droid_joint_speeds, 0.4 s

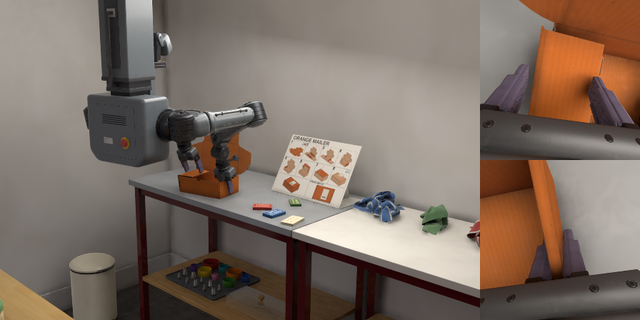R joints 97 25 -119 104 -58 -18 -15, 513 -115 27, 32 1 -95, 3 -100 0, 13. L joints 102 27 -113 111 -64 -21 -6, 518 103 99, 42 -4 -90, 3 -100 6, 80. Torso joints 737. Base. Camera -1683 -1735 790, 80 56 -22, 58 -82 0

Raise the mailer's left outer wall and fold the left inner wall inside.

[0.00, 0.00, 0.00, 0.00, 0.00, 0.00, 0.00, 1.00, -0.19, -0.03, -0.17, -0.15, 0.15, -0.07, -0.14, 0.15, 0.000, 0.000, 0.000, 0.000]
